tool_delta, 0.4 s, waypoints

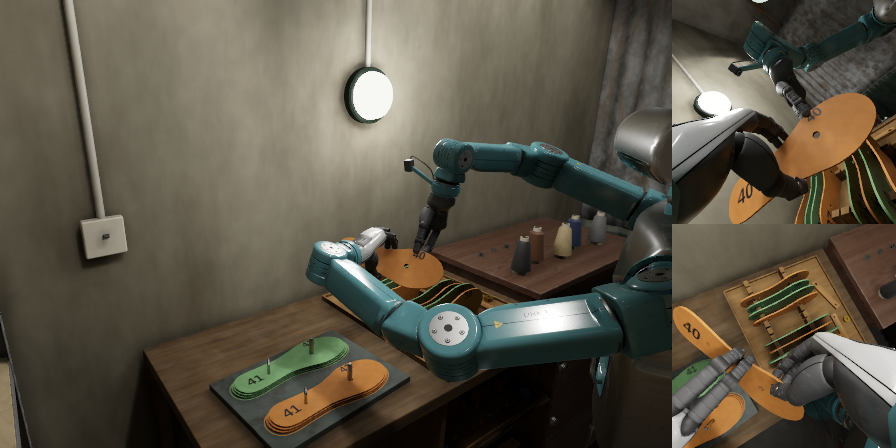R 186 375 990, -46 72 -52, 31 68 66, 4, tips 15 37 124, 23 57 125, 6 56 125. L 111 401 993, 38 70 61, -40 72 -57, 61, tips 15 -9 125, 24 -88 125, 6 -83 125. Base. Camera 614, 0 30 95, 100 0 0

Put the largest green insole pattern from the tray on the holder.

R501504469498498497512t500494500i500505500m500506500 L501509496497498495485t502483498i499509500m500508499 B500500500
